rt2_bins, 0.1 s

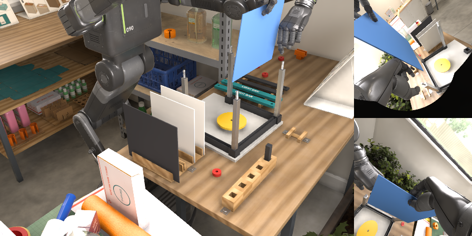R 581 38 1277, 7 -1 -100, 100 -4 7, 0, tips 15 39 125, 24 52 126, 5 52 125, -10 43 56, -22 42 51. L 598 178 1113, -1 -1 -100, 3 100 -1, 18, tips 15 -24 124, 15 -70 126, 6 -44 75, -10 -41 66, -21 -40 59. Base. Camera 1095 -928 1629, -56 61 -56, 76 65 -5

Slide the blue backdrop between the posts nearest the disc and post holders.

0 130 130 109 128 128 128 255 128 128 128 128 128 128 128 128 128 128 128 128 128 128 128 128 128 128 128 128 128 207 128 128 128 128 128 128 128 128 128 128 128 128 128 128 128 128 128 128
